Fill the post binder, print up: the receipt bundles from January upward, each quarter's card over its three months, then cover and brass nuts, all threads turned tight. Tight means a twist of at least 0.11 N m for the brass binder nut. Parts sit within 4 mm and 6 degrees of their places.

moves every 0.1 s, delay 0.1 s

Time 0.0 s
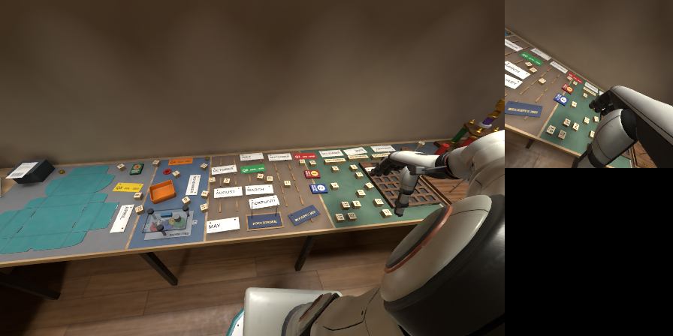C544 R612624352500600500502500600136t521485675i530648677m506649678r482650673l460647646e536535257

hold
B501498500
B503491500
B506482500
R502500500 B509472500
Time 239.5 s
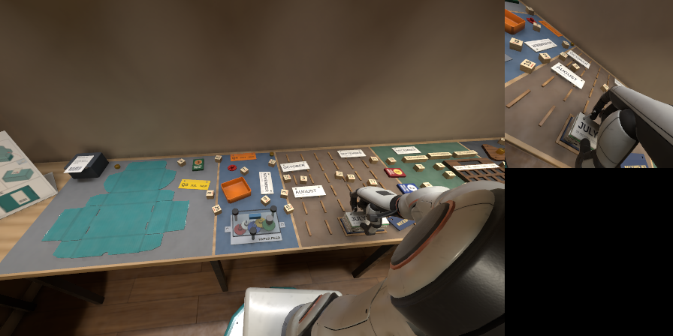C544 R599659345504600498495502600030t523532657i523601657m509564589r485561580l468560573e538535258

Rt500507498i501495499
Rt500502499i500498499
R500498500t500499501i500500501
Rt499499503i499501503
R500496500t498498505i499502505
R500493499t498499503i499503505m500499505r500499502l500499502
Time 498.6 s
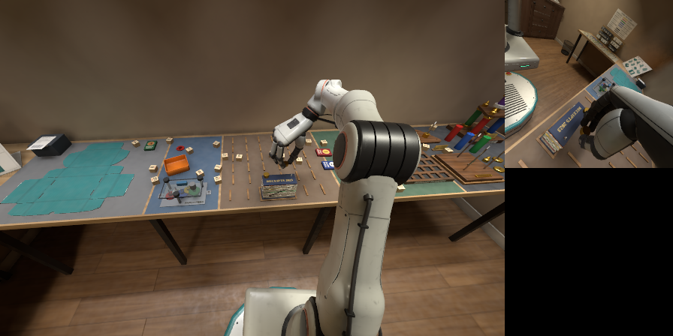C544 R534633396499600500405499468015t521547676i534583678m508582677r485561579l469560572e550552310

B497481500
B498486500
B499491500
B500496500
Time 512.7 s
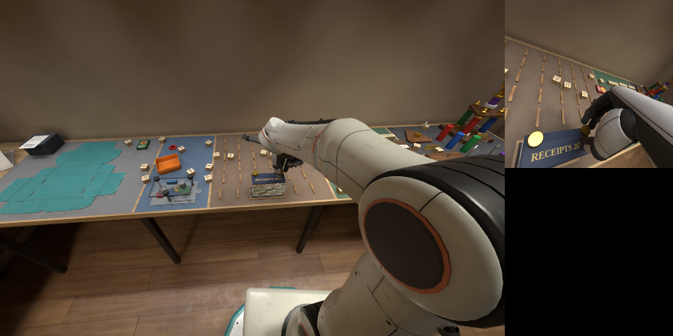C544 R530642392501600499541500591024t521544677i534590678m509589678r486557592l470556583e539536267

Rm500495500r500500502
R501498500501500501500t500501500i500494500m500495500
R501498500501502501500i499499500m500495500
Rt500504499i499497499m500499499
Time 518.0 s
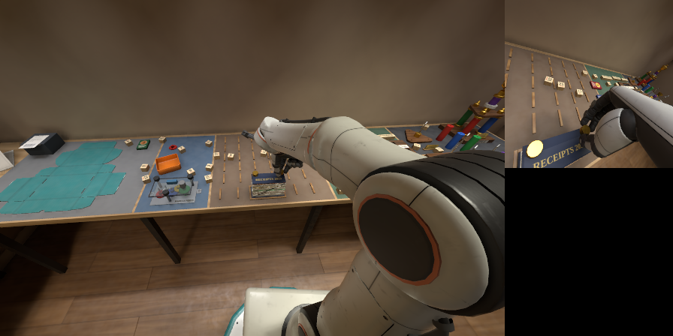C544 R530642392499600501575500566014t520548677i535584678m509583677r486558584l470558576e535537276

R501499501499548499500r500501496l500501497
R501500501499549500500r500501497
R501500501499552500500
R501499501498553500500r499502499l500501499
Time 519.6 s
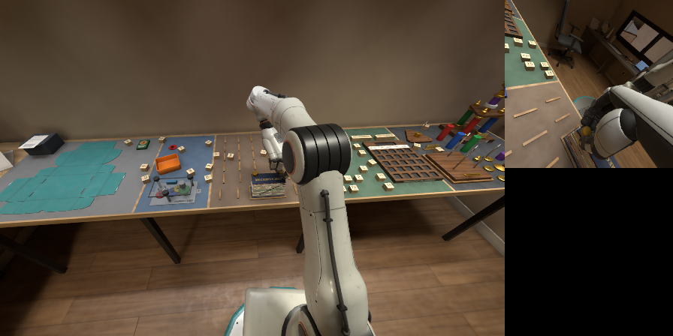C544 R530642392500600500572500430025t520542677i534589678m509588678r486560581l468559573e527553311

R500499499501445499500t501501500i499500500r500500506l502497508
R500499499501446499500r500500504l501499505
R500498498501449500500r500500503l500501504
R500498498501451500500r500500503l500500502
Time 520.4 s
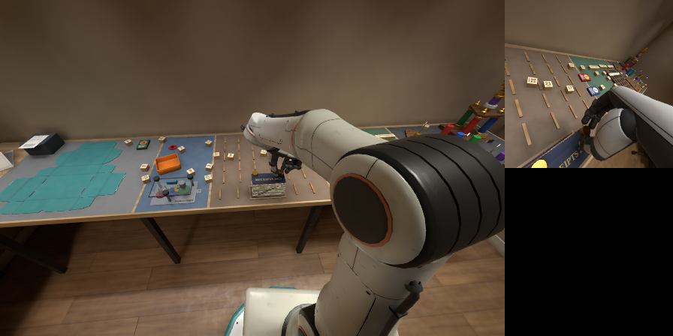C544 R530642393501600499569501572026t521543677i533589678m509590678r486557592l469557583e537536272

R501498499502467501500t500503500i500499500m500499500l501499501
R501498499502477501500t500506500i500495500m500495500
Rt500506500i500495500
R501499500501500500500t500506500i500494500m500495500
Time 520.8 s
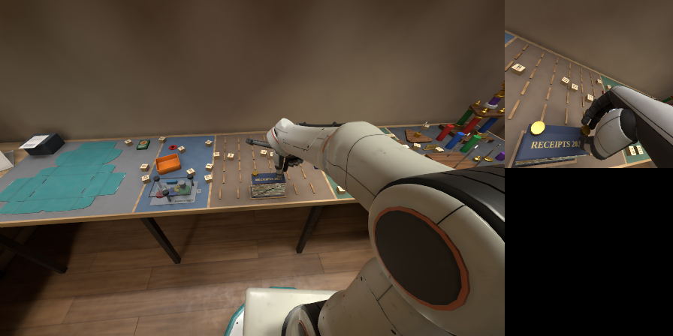C544 R530642392500600499534500594020t521546677i534587678m509587678r486557594l470555584e539536266

R500499500501502500500t500501499i500500499m500495500
Rm500495500
R501500499500501501500t501508498i499495499m500499499
Rt502514497i499492499m500497498r500500496l500501497
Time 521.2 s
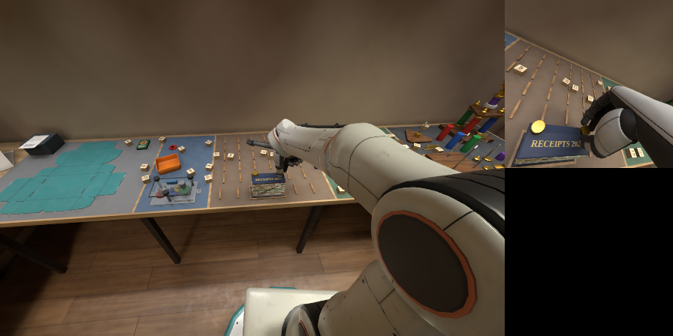C544 R530642392500600500535500594018t521546677i534587678m509583679r486557594l470555584e539536266

Rl501501496
Rt502514497i499492498m500496498r500500496
R500500500500511500500t502514496r500500496l501501496
R500500500500525500500i498491497m499496498r500500496
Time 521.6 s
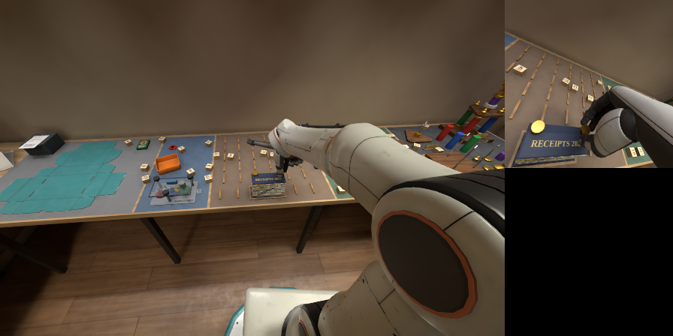C544 R530642392500600500538500593015t521548677i534586679m509583677r486557589l470557581e539536266

R500500500500534499500t502515496m499496498r500501496l500501497
R500500501499540499500t503517495i498490497m500495498r500501496l500501497
R500500501499545499500t504518495i498490497r499501496l500501497
R501500501499547499500r499501496l500501497
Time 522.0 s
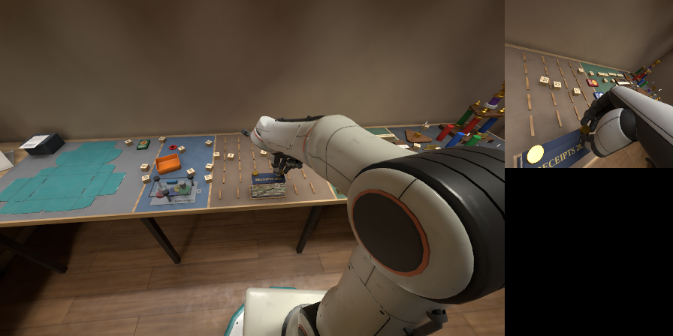C544 R530642392499600501580500559014t519548677i534585679m509582677r486558584l470558576e534538279

R501500501499549500500r499501497l500501497
R501500501499552500500r500502497
R501500501499552499500
R502500501499554500500
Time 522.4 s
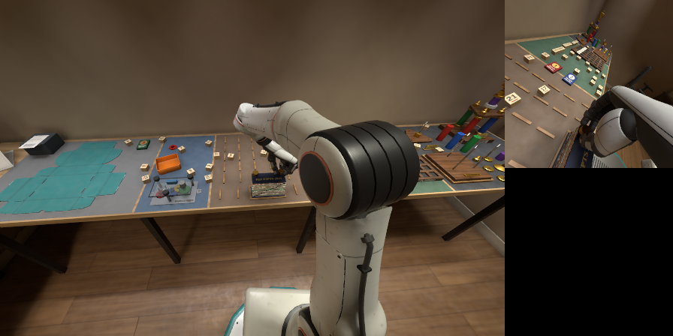C544 R529642392500600501599500488014t520548677i534585679m509582677r486559580l469559573e527546300

R502500501499555500500t505518495i498490497r499502499
R502500501499554500500
R502500500499555501500
R503500500500543501500t503509498i499495498m500498499r500500499
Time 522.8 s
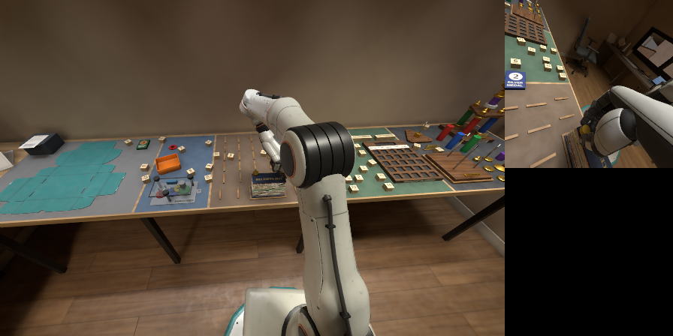C544 R529642392501600501558500419014t519548677i534585679m509582677r485561579l469559573e528559318

R503500500500519501500t500499500i499500500m500499500r500499500
Ri500501500m500501500
R502499499500499501500t501499500i500502500m500502500
R502499499500486500500t501499500i500503500m500502500
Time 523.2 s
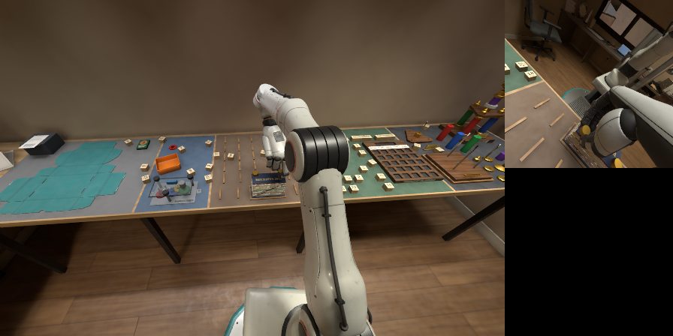C544 R529642393500600500534500406018t518546677i534586679m509584677r486560580l469559573e530561321

R502499499500464500500t501498500i500503500m500502500
R501498498500449500500t501496499i500504500m500505500r500499505l501498504
R500498498500446500500t502497499i500502500m500506500l500498504
R500498498500445499500t502499499m500503500r501496506l501497508
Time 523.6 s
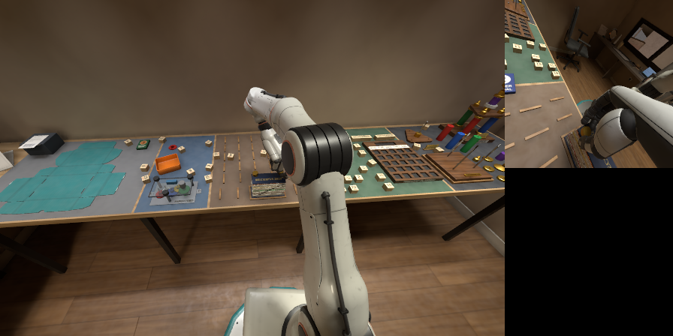C544 R530642392500600500579500439025t520543677i534590679m509588678r486559582l469558575e526551309

R501499498501447499500t501501500i499500499r500498508l500499505
R500499498501448500500i499499499l500500504
R500498498501449500500r500501505l501500502
R501498499501450500500r500500503l501500502
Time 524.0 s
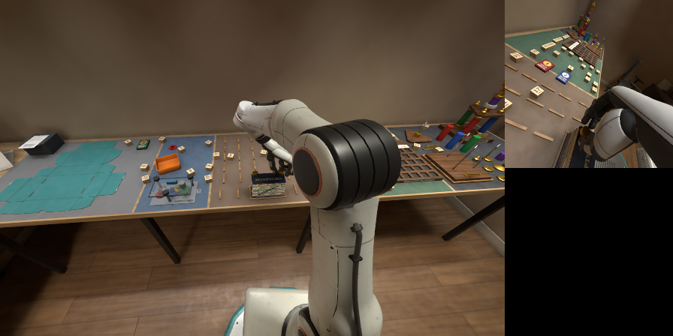C544 R530642392500600499599500515026t521543677i533590678m509590677r486557591l469557581e530541288

R501499498501451500500r500500502l501500502
R501499498501453500500l500500502
R500498498502458501500l500499502
R500498498502464501500
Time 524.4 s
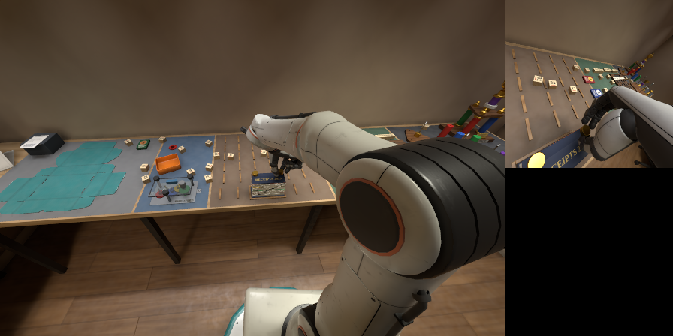C544 R530642392501600499564501577026t521543677i533589678m509590677r486557593l469556584e537536271

R501498499501471501500t500504500i500497500m500497500
R502498500501485501500t500506500i500496500m500496500l501500500
Ri500496500m500496500
R501499500501501500500t500502500i500496500m500496500
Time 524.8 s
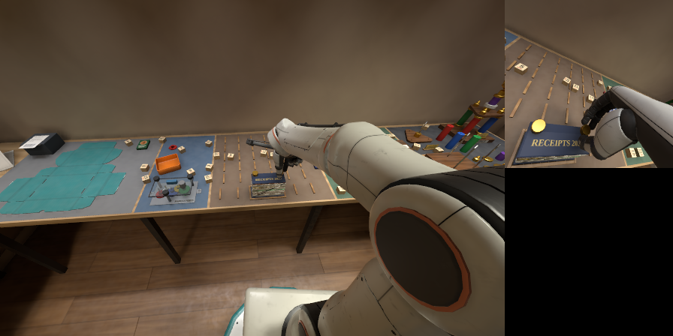C544 R530642392501600499534500594019t521546677i533587678m509587678r486557593l470555585e539536266

R501499500501502500500t500500499i500501500m500496500
Rm500496501
Rm500495500
Rt500506499i500496499m500499499
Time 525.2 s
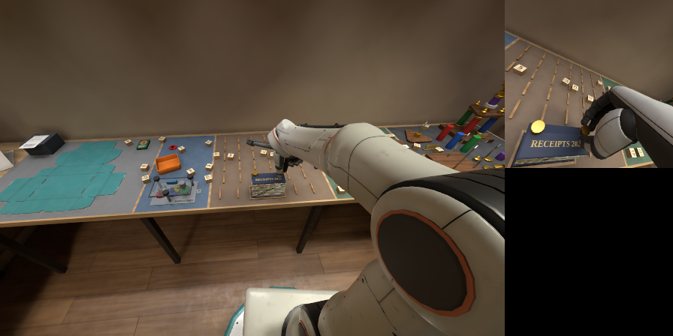C544 R530642393501600500535499594019t521545677i534587678m509583679r486557593l470555585e539536266

Rt501512498i499494499m500498498r500501497l500501497
R500500499500505500500t501516496i499492498m499496497r500500496l501500496
R500500499500518501500t501512497i499495499m499496498r500500496l501501496
R500500499500529501500r500500496l501501496
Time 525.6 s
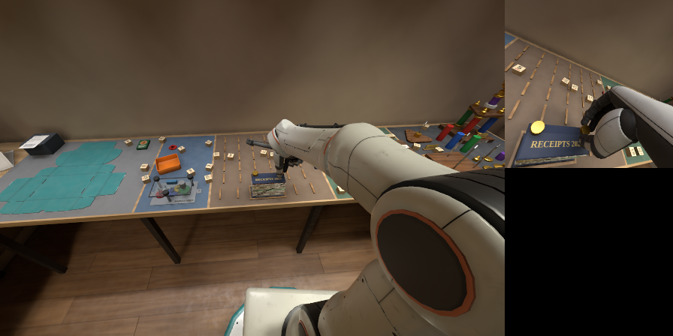C544 R530642392500600500542500591015t521548677i534586678m509583677r486557590l470556581e539536267

R500500499499537500500t502513496i499493498m500495497r500500496
R500500499499543499500t502514495i499492497m500494497r500501496l500501497
R500500499499546499500t502514496r500501496l500501497
R500499499499548499500m500495498r500501496l500501497
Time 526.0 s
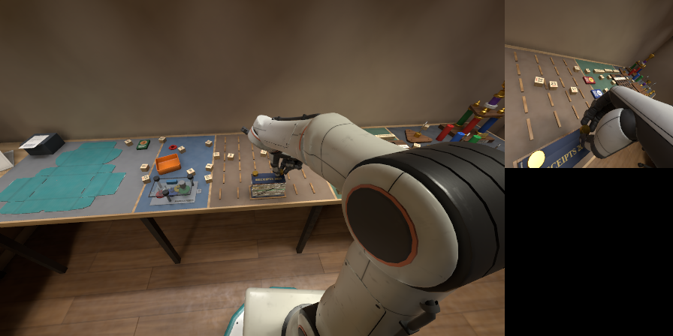C544 R530642392499600501585500552014t521548676i534585678m509582677r486557585l470558577e533538281

R500499500499550500500i498493498r499501496l500501497
R500499500498551500500
R500499500498553500500r499502498l500501497
R499500500499555500500
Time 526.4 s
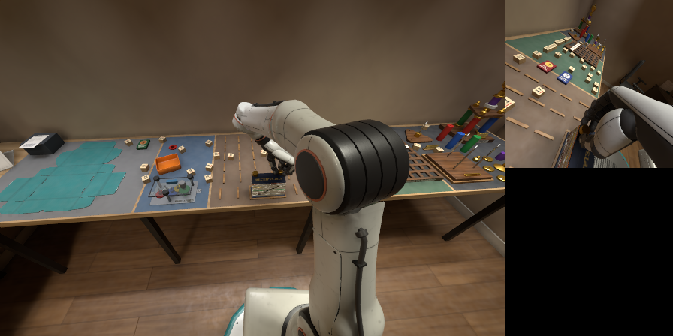C544 R529642392500600501598500478014t521548676i534585678m509582677r486558581l469559574e526547302

R500500500499555501500
R500499500499554501500r500502499
R500499500499551501500t502511497i499494498m500497499r500501499
R500500500499530501500t501504499i500498499m500499499
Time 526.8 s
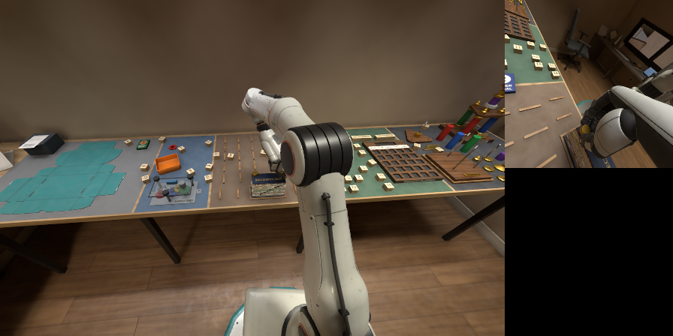C544 R529642392501600501549500413014t521548676i534585678m509582677r486561580l469559572e529560319

Rt500499500i500501500m500501500r500499501
Rt500499500m500501500r500499501
R501499499500494501500t500498500i499502500m500502500
R502499499500475501500t500498500i500502500m500503500
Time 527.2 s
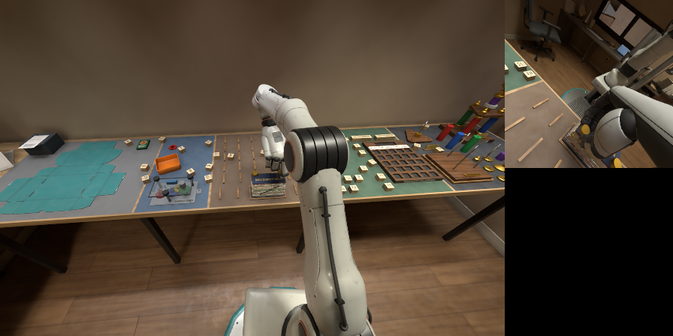C544 R528642392501600500534500406018t521546677i534587678m509583677r486560580l469559572e529561321

R503498499500455501500t500497500i500503500m500503500
R502498499500446500500i500501500
R501498499501444499500m500502500r500499502l500499502
R501499499501446499500m500502501r500500505l500499504
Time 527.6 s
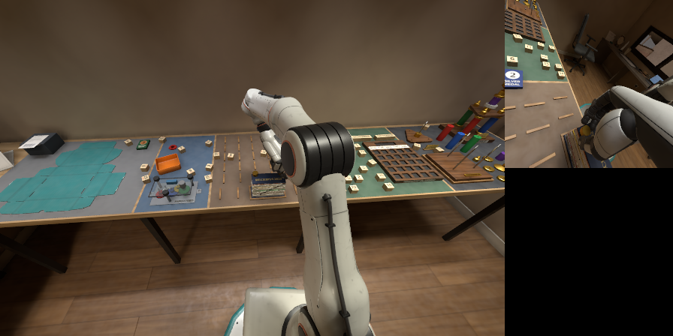C544 R529642392499600499585500447024t521543677i534589678m509587677r486560580l469559572e526550306

R501498499501448500500m500502501r500499505l500498504
R500499499501448500500r500498509l501498507
R500498498501449500500m500501500l501498506
R501498498501450500500r500499506l500500504
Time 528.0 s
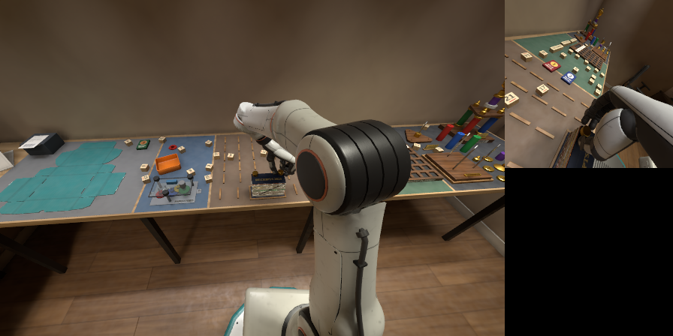C544 R529642392500600499597501524025t521543677i534589678m509589678r486557589l469556579e531540286

R501498498502451500500r500500503l501500502
R500499498502455501500l501500502
R500498499502462501500r500500501l501499503
R501498499502466501500t500502500i500499500m500499500
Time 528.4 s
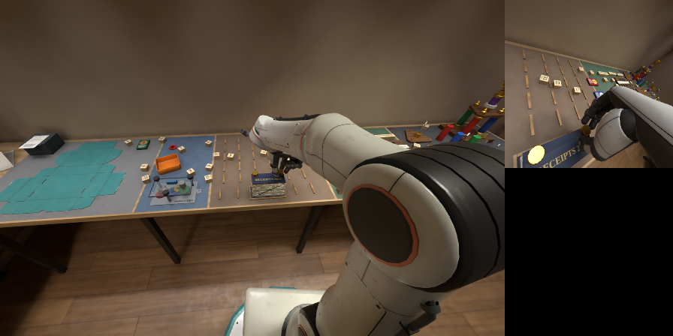C544 R529642392500600498558501582025t521543677i534589678m509589678r486557593l470556583e538536269

R501498499501478501500t500505500i500495500m500495500
R502498500
Rt500505500i500495500m500495500
R501499500501502500500t501500500i500499500m500498500
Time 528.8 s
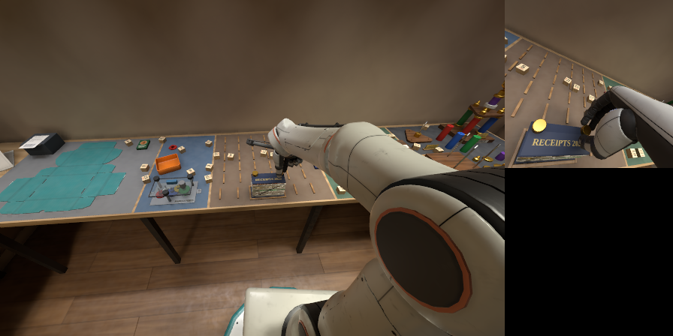C544 R530642392500600499534501594018t521546677i534585678m509585678r486557594l470555584e539536266

Rt501505498i499498499m500498499
Rt501512496i499495498m500496497r500500496l500501497
Rt501517495i498493498m500494497l501501496
Rr500500496
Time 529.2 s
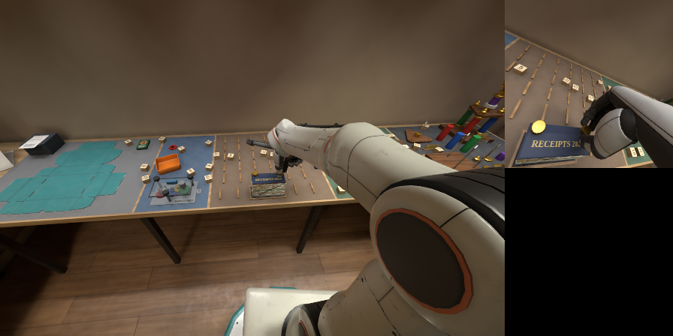C544 R530642392500600500536500593016t521547676i534584678m509584677r486557591l470556583e539536266

Rt502515496r500500496l501501496
R501499499500511500500r500500496
R501499499500525500500r500501496l500501497
R500499500500534500500t501514496r500501496l500501497
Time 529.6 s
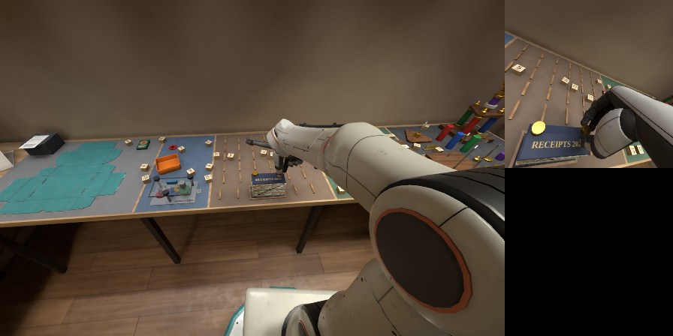C544 R530642392500600500547500588015t521548676i534585678m509584678r486557586l470557578e538536268

R501499500500540500500
R501499500499544499500r499501496l500501497
R501499501499548499500
R501499501499548499500r499501497l500501497
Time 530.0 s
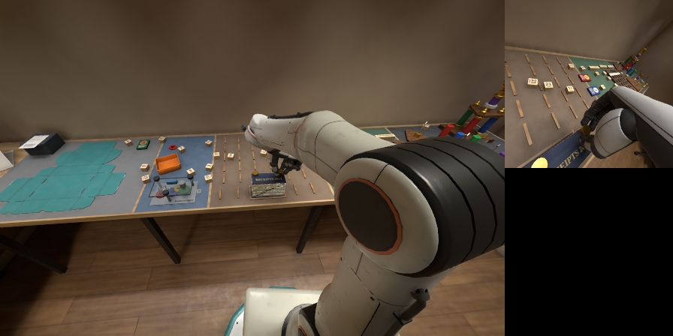C544 R530642392499600501590500543015t521548676i533584678m509584677r486558582l469559574e532539284

R501499500499550500500
R501499500498552500500r500502499
R501499500498554500500
R502500500499555501500
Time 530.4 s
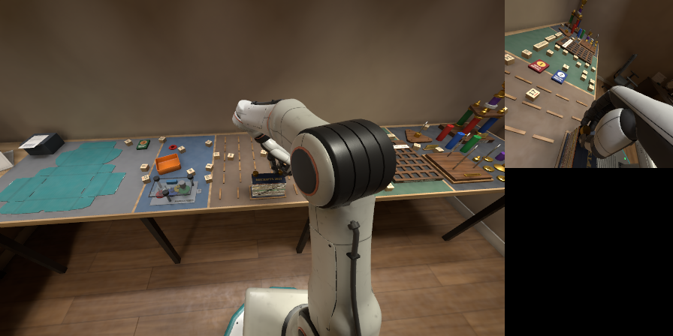C544 R530642392501600501595500468015t521548676i533584678m509584678r486559580l469559572e526549305

R502499500499555501500r500502499
R502499500499555501500
R501500500499541501500t501507498i500497499m500497499r500501500
Rt501500500i500499500m500499500r500499500
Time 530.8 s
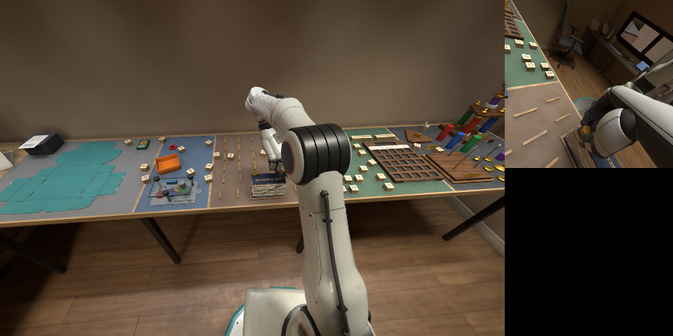C544 R529642392501600500541500409015t520548676i533584678m509584678r486561579l469559572e529561320

Rt500499500i500501500m500501500
Rt500499500i500502500m500502500r500499500
R501499499500486501500t500498500i500503500m500503500
R500499499500464501500t500498500i500503500m500503500
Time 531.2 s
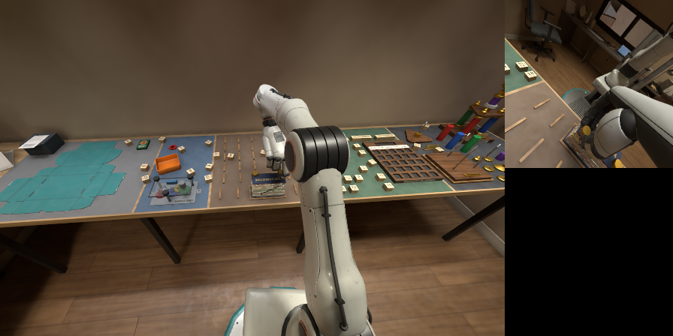C544 R529642392500600500537500407019t520545677i534585678m509586678r486560580l469559572e529560320

R499498498500450500500t501497500i500503500m500503500
R499498498501446500500t501499500i500503500r500499502l500499502
R500498499501445500500i500502500r500496504
R500498499501445500500r500498508l501497507
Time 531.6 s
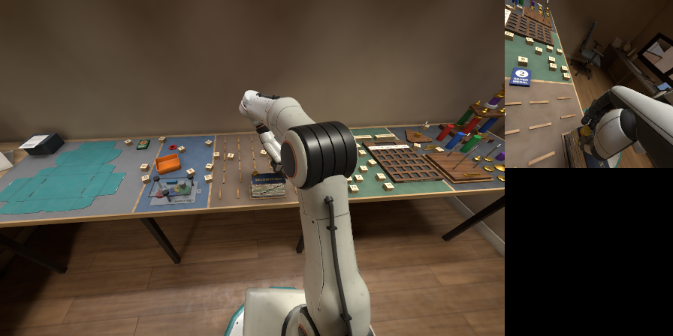C544 R529642392499600500590501456025t521543677i534589678m509589678r486559581l469559573e527548304

R500499498501447499500l501498505
R500499498501449499500r500500504l502497505
R500499498501450500500r500500503l501499506
R500498498501452501500r500500503
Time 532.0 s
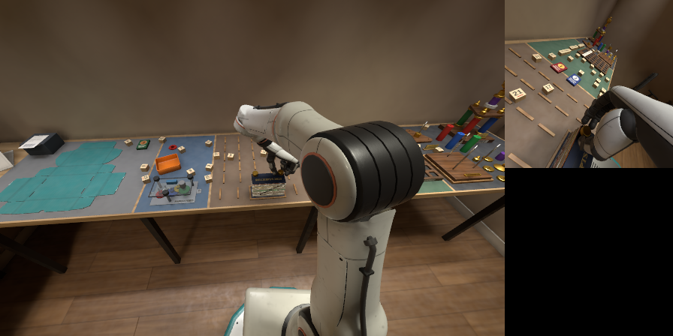C544 R530642392500600499594500533025t521543677i534590678m509589678r486557588l470555579e532539283

R500498498501452501500r500500503
R500498498502458500500r499500503l500500502
R501499498502464500500r499500503
R501499499501470501500t501505500i500495500m500496500
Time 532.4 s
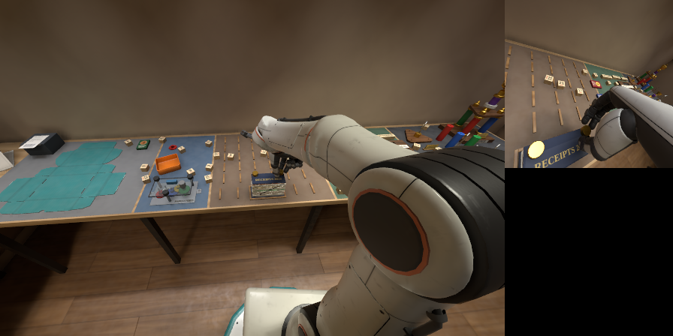C544 R529642392501600499552500585025t521543677i534590678m509589678r486557592l470555585e538536268

R501498500501485501500t501506500i500494500m500495500r500500501
Ri500494500m500495500
R500499499501501501500t500500499i500499500m500498500
Rt500506498i499497499m500498499r500500499l500500499
